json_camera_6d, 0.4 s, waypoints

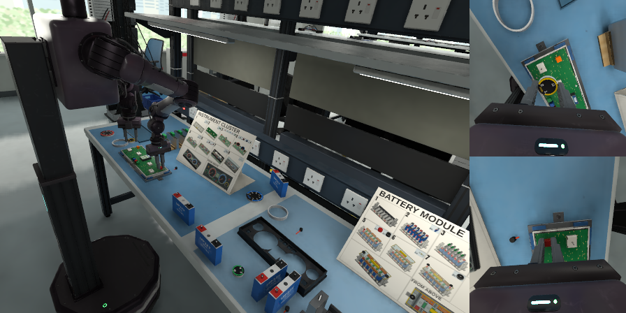R -373 48 1346, 0 92 38, -76 25 -60, 12. L -559 -94 1446, -9 87 48, 98 -1 21, 39. Base. Camera 764, 9 -87 -48
{"right": {"position": [-0.373, 0.048, 1.346], "rotation": [0.651, 0.292, -0.701, -0.759, 0.251, -0.601], "gripper": 0.012}, "left": {"position": [-0.559, -0.094, 1.446], "rotation": [-0.187, -0.486, 0.854, 0.978, -0.010, 0.209], "gripper": 0.039}, "base": [0.000, 0.000, 0.000]}

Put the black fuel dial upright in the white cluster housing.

{"right": {"position": [-0.373, 0.050, 1.347], "rotation": [0.658, 0.297, -0.692, -0.753, 0.259, -0.605], "gripper": 0.027}, "left": {"position": [-0.559, -0.093, 1.446], "rotation": [-0.188, -0.488, 0.853, 0.978, -0.013, 0.208], "gripper": 0.029}, "base": [-0.001, 0.000, 0.000]}
